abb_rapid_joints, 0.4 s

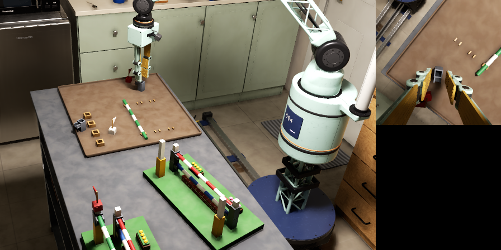R joints 28 41 99 0 40 -151, 732 -379 91, 0 0 -100, 84 54 0, 38. Torso joints 155. Base. Camera 1380 1344 1122, -38 -72 -58, -91 41 9
MoveAbsJ [28.4,41.2,99.0,0.1,39.6,-151.1], vmax, fine, tool0;
g_MoveTo 37.8;
Set_torso [155.0];
Set_base [0.0,0.0,0.0];

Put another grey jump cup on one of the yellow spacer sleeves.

MoveAbsJ [28.4,43.6,99.7,0.0,36.6,-151.0], vmax, fine, tool0;
Set_base [0.0,-0.1,0.0];
